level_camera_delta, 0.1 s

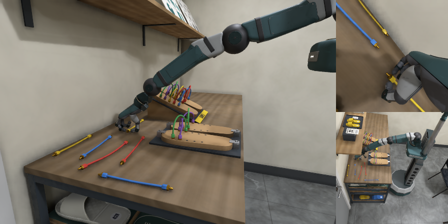R -174 312 847, 2 100 7, -98 1 20, 13, tips 17 27 106, 18 66 107, 6 43 74. Base. Camera 307, 0 25 97, 100 -1 0

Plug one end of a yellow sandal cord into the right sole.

R500501500500500500494t500505500i500496501m500500500 B500500500
